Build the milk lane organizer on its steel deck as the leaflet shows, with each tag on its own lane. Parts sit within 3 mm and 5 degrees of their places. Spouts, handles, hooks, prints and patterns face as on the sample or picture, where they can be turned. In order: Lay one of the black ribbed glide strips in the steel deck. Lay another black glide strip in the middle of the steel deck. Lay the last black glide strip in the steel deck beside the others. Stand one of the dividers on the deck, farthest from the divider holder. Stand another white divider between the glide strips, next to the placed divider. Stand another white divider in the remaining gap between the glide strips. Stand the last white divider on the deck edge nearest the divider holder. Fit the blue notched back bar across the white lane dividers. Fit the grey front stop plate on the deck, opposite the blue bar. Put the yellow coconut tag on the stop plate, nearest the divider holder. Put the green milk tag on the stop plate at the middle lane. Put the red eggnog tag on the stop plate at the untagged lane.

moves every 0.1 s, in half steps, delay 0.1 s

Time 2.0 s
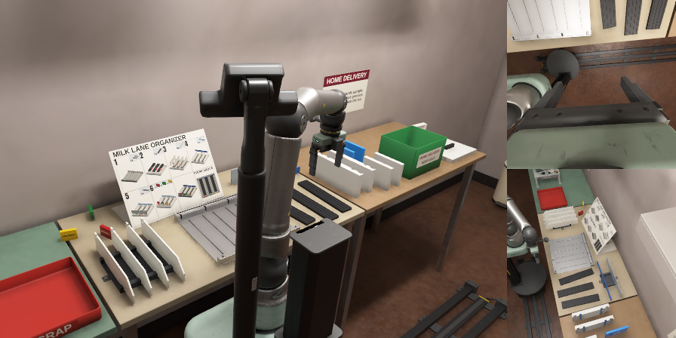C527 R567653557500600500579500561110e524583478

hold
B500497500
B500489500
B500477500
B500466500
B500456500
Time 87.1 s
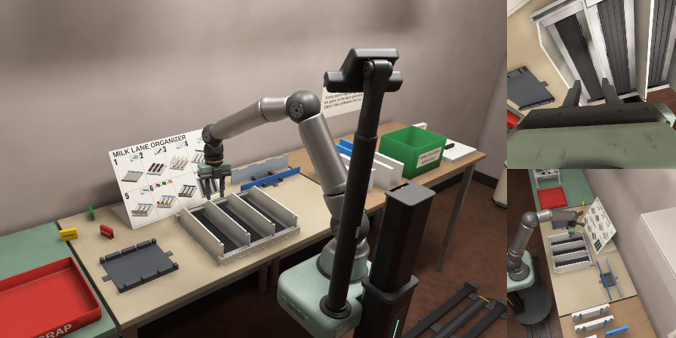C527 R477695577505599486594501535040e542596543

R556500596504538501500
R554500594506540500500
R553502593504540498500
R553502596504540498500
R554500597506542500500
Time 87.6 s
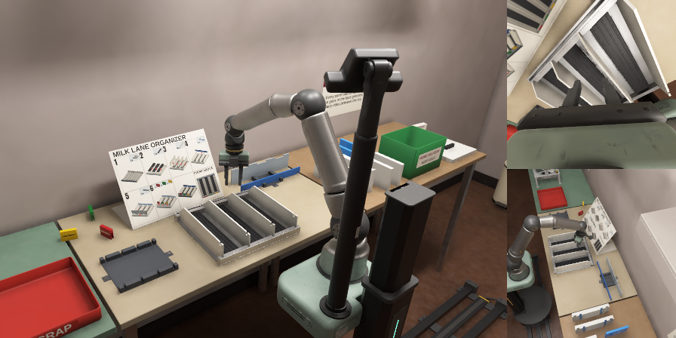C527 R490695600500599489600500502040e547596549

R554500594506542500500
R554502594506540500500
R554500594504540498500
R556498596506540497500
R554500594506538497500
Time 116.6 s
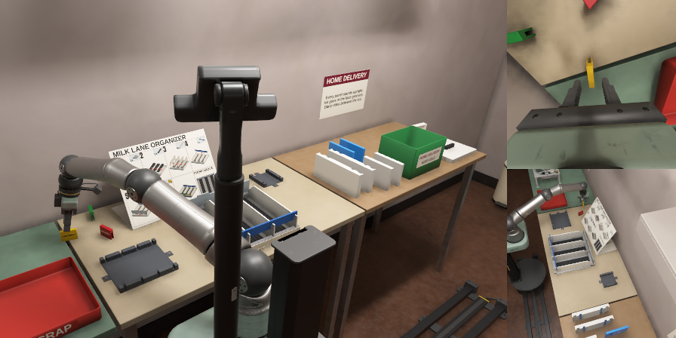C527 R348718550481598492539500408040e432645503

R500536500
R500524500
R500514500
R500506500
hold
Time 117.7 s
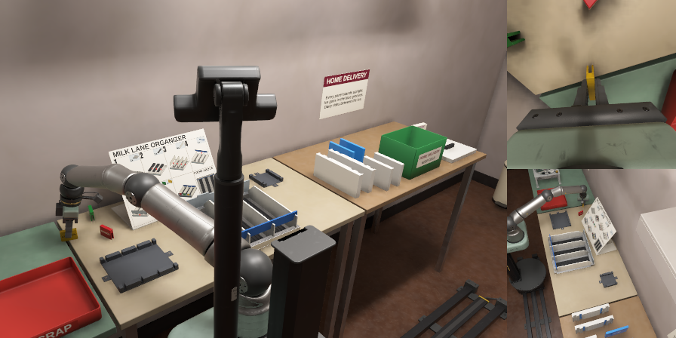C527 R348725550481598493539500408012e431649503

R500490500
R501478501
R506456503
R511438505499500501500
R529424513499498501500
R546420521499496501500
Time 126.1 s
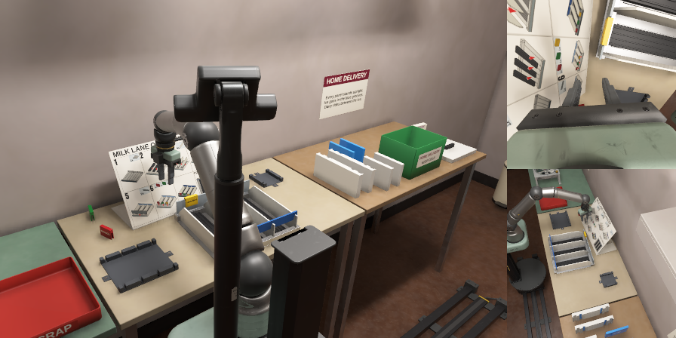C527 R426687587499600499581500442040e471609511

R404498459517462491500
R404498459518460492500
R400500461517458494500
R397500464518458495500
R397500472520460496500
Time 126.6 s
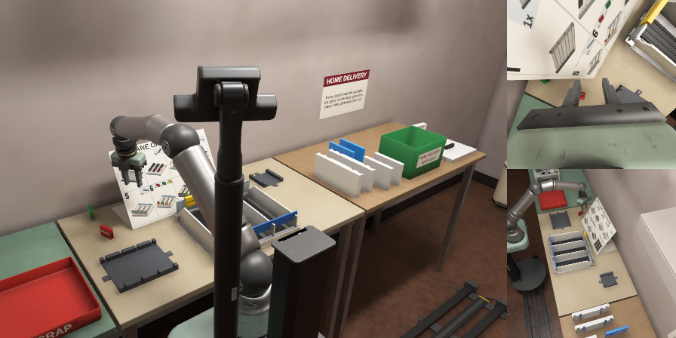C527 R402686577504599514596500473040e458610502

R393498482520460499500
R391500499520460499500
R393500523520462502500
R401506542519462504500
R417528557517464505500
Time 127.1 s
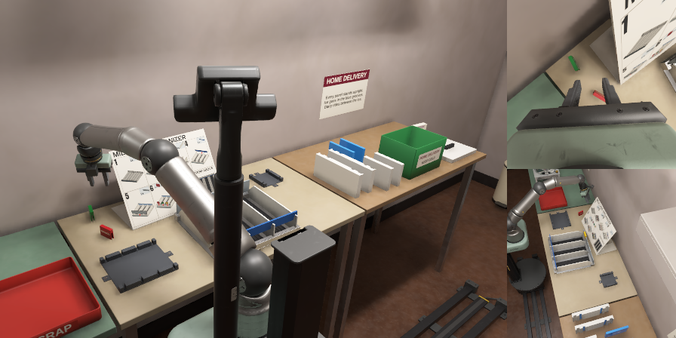C527 R370686576495594534599500514040e445621500

R433554557516468504500
R453576544514470505500
R471586528513474507500
R488578516509480505500
R495566509507486504500
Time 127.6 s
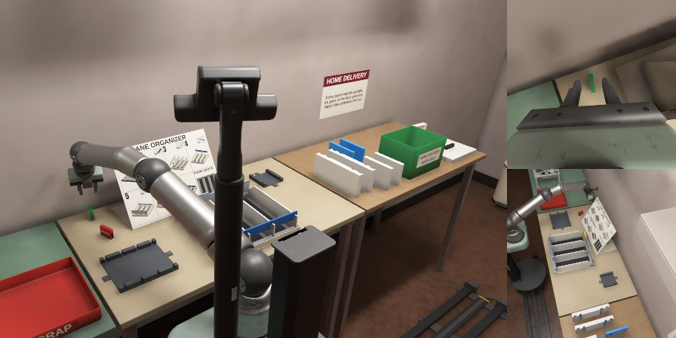C527 R356704587481588543591500542040e438639507

R499542504504492504500
R500524500501496501500
hold
hold
hold
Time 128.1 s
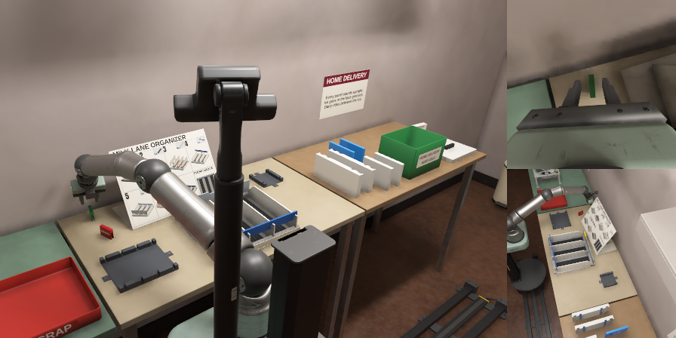C527 R355712588477587544588500547040e438640508

hold
R500510500
R500520500
R500536500
R500546500501498501500
R500544500
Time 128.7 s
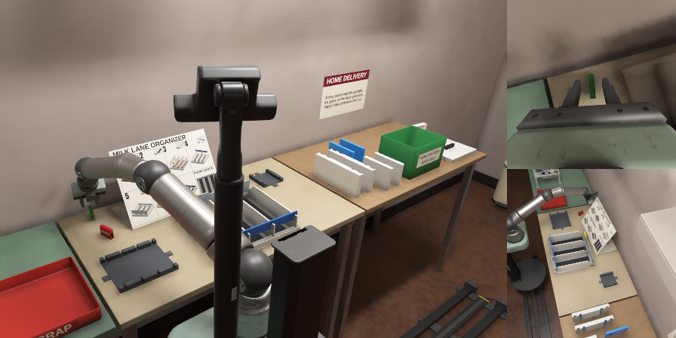C527 R355716588477587544588500547040e437641508

R500532500500500500500
R500524500
R500516500
R500506500
hold
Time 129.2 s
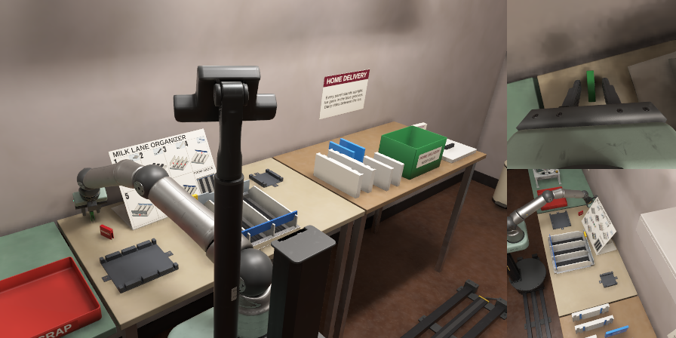C527 R355725588476587544588500547040e436645509

hold
hold
R500500500500500500460
hold
hold
hold
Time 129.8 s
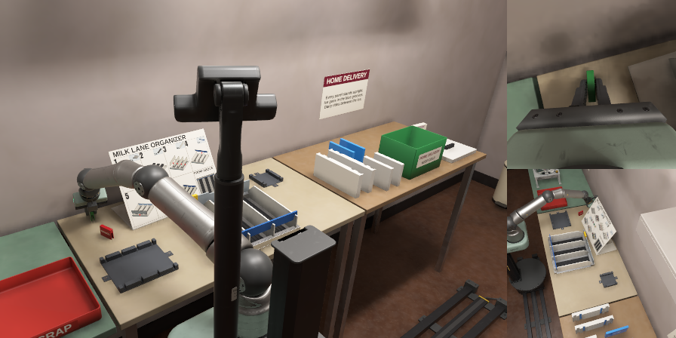C527 R355725588476586544588500547012e436645509

R500494500
R500484500
R501466499500502500500
R503444500500506500500
R506422497500510500500
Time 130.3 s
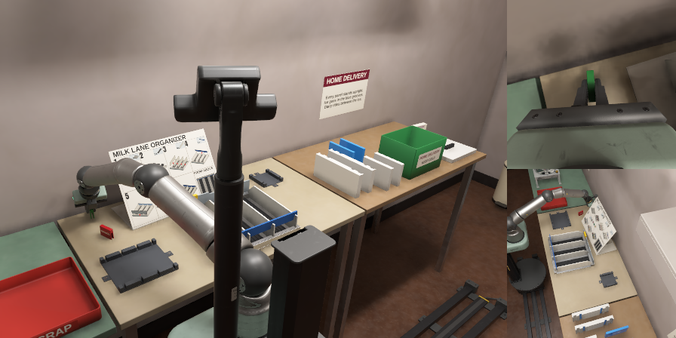C527 R355721588477586544588500547012e437643508

R510404493499516499500
R518398484499520499500
R529400475499522499500
R544412465499524499500
R558428453497526500500
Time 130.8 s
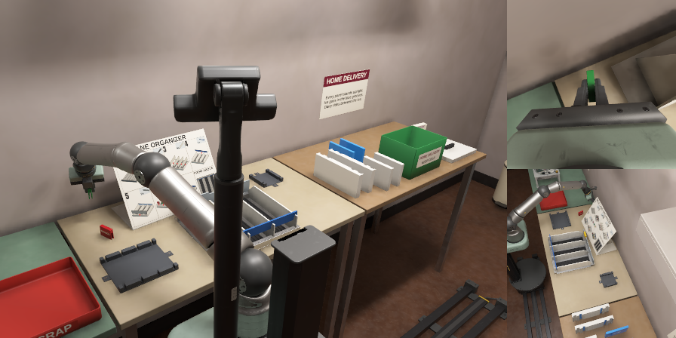C527 R359696584484587547595500532012e439630502

R570452442497528500500e541414448
R583478438499528499500
R594496449497530497500
R604500471497530497500
R610502496496532499500
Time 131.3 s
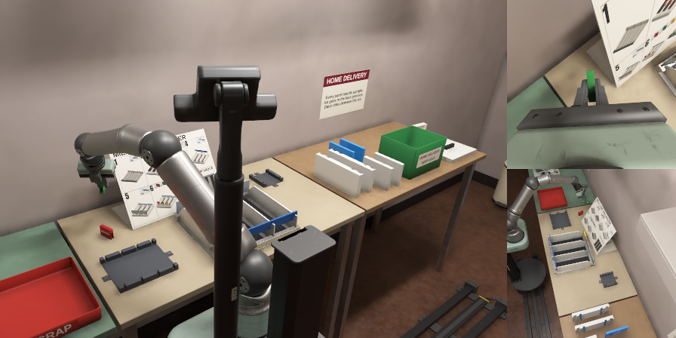C527 R380685570496588548600501507012e450608487

R609504515497532500500
R606502530497532500500
R602500540497532500500
R599500549499532499500
R595502553499532499500
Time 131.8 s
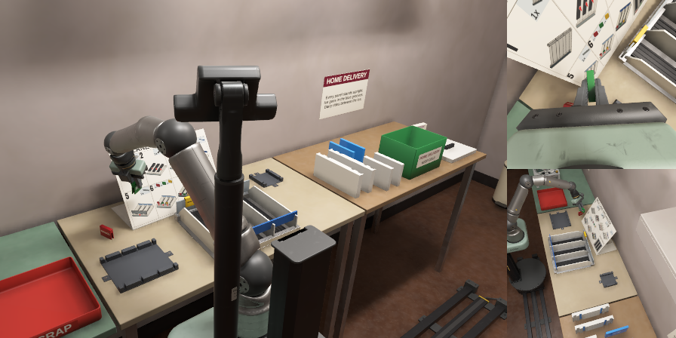C527 R409685574510589545597501477012e459600485

R594502558497532500500
R593500559497532500500
R590502559497530500500
R590504559500528500500
R591508561500528500500
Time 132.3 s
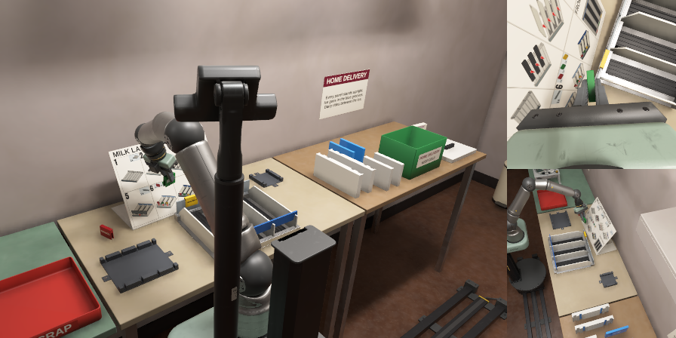C527 R435685590523590537586500449012e463602493

R591510561499528501500
R587518559499526501500
R585526558500524500500
R578536554500520500500
R569548546500518503500
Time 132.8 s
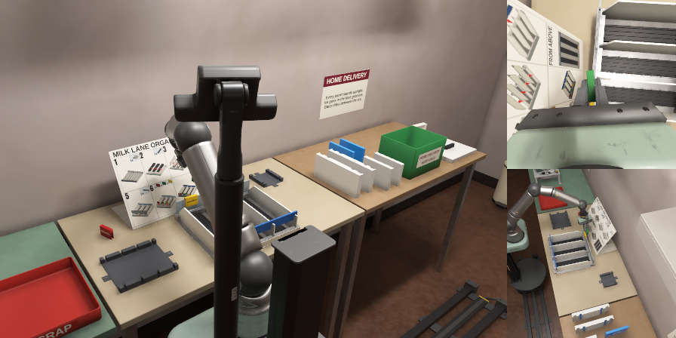C527 R460689606531590530570499428012e466608506

R551552534501514501500
R530550520500510500500
R513540509500508500500
R506526503
R503514500
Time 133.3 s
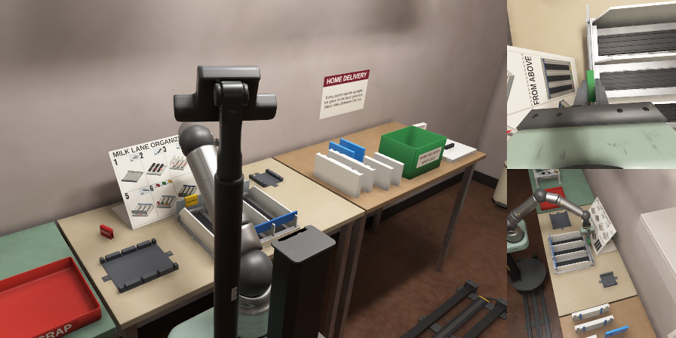C527 R472702614534591525560500420012e467616516

hold
hold
hold
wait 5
R500502500
R499506499
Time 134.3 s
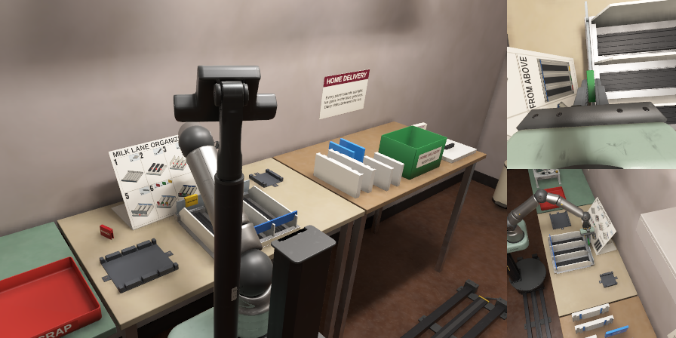C527 R472704614534591525560500420012e467617517

R499510499
R497510500
R500510500
R500510500
R500510500
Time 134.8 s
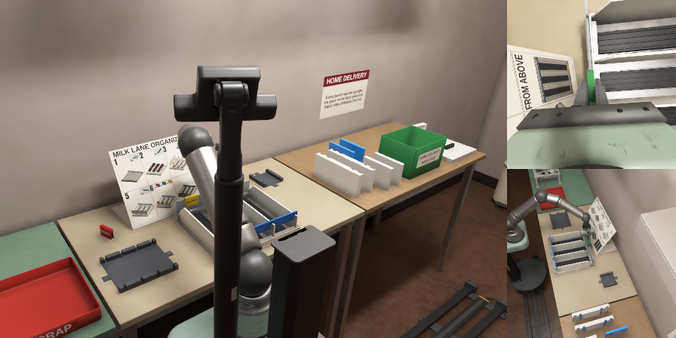C527 R472707614534591525560500420012e466618517

R500510500
R500510500
R500512500
R500512500
R500510500
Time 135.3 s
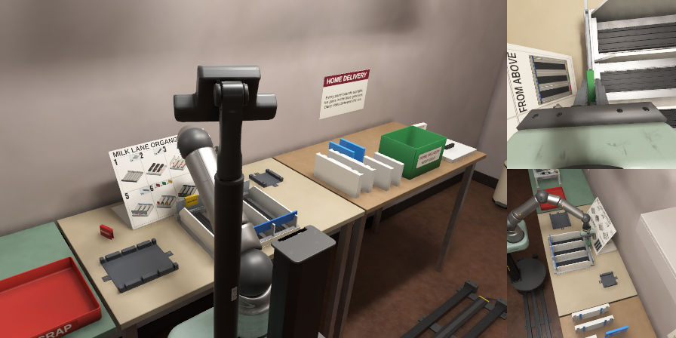C527 R472710614534591525560500420012e466619518

R501508501
R503506503
R504506504
R503506503503500497500
R501506501504500493500
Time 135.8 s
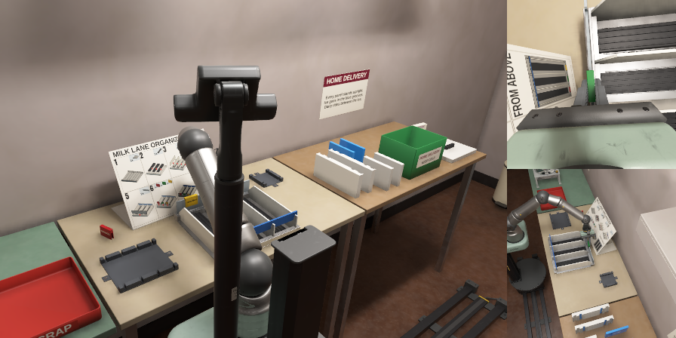C527 R473712615534591525560500420012e466620519

R500506500504500493500
R501504499505500494500
R501504499505500494500
R500504500504500493500
R497504500
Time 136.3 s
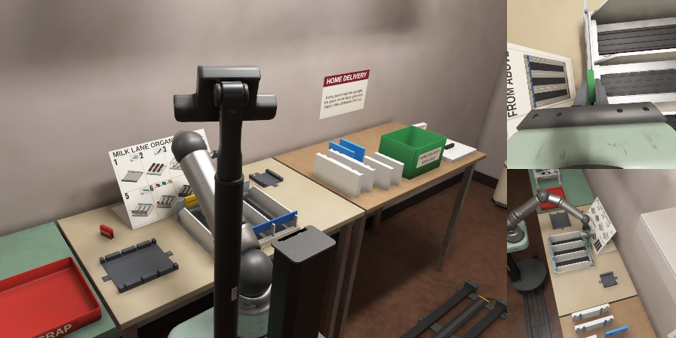C527 R473713615540587530560500420012e462621517

R499504499
hold
hold
R500500500
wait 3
R500500500500500500528
hold
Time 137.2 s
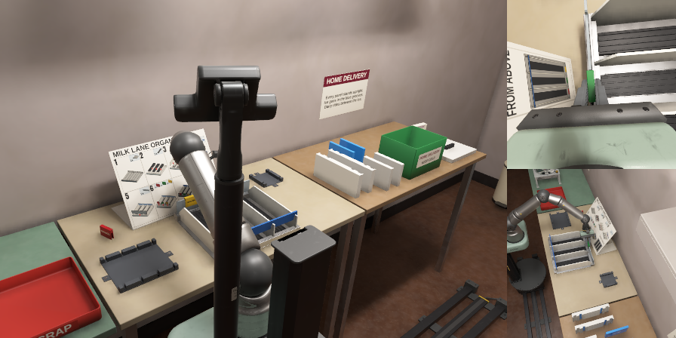C527 R473713615541586530560499420012e461622517

hold
hold
R500498500
R499492499
R499478499
R494454497
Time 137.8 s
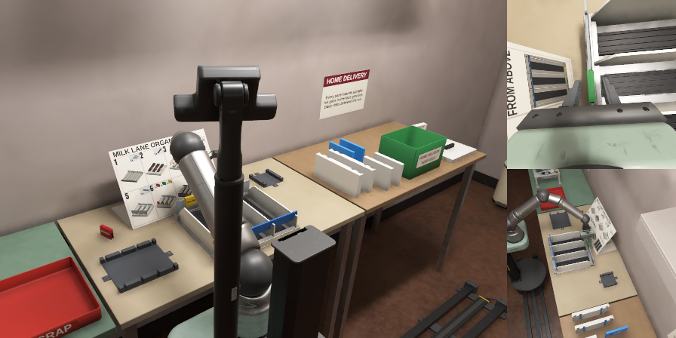C527 R473712614541586530560499420040e461622517

R483440489499494501500
R452442475497480506500
R425456457493466507500
R411470449490456507500
R406482448490452507500
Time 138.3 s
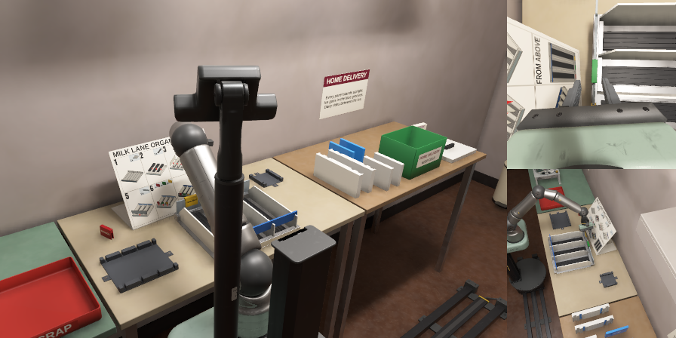C527 R463699609533588533571500429040e463612509

R405490444488448507500
R403494442485444508500
R405496444486442506500
R408498444485440505500
R408500444482440502500
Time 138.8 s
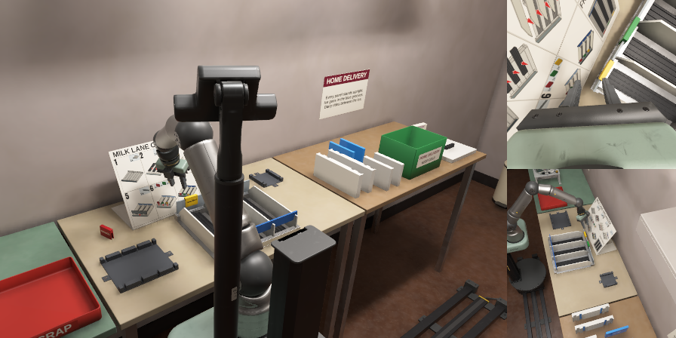C527 R439696595512593534595500468040e468603501

R409500445483440501500
R412504442483440501500
R413504441483440498500
R412508442483440495500
R410514441484440493500
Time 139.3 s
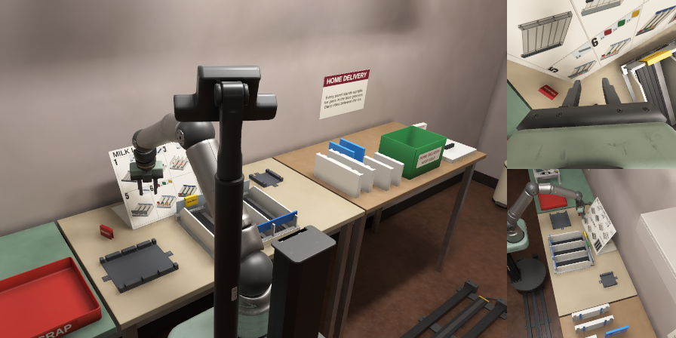C527 R412696578494598518595500531040e468604502

R412518442487442493500
R415524442488448492500
R419532446491454492500
R431540454494460492500
R451546468496468493500
